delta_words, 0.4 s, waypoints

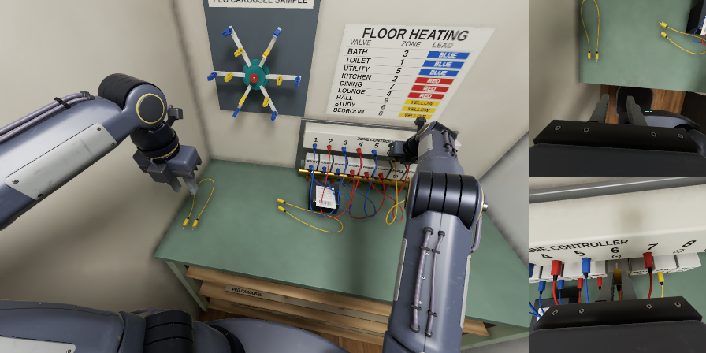R 500 484 619, 10 79 60, 98 0 -18, 12. L -189 347 330, 3 99 15, 98 0 -18, 32. Base. Camera 709, 0 69 73, 100 0 0

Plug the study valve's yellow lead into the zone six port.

R right 3 down 1 away 17 cw 1 close 12 L right 0 B500500500
